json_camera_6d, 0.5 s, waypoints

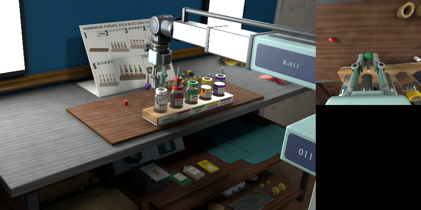R 3 -82 1465, -5 92 39, 81 -19 56, 24. Base. Camera 588, 5 -92 -39
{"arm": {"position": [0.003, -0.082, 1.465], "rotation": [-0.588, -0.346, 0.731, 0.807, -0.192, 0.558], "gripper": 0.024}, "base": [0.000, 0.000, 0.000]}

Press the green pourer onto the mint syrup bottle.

{"arm": {"position": [0.023, -0.117, 1.441], "rotation": [-0.588, -0.346, 0.731, 0.807, -0.192, 0.558], "gripper": 0.001}, "base": [0.000, 0.000, 0.000]}
